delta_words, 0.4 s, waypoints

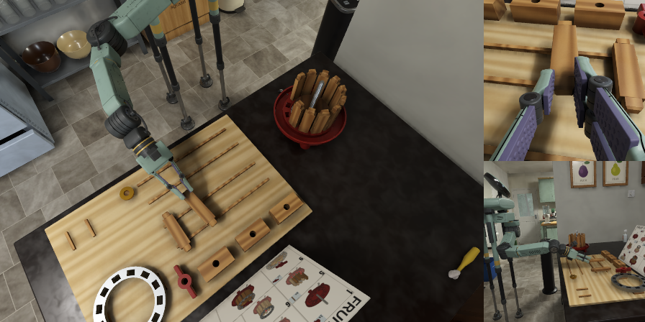R -163 714 228, 63 46 -63, -71 0 -70, 19. Base. Camera 1551, 0 91 41, 100 0 0

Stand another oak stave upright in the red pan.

R right 80 up 39 away 78 tipaway 7 ccw 36 tipleft 14 close 19 B500500500
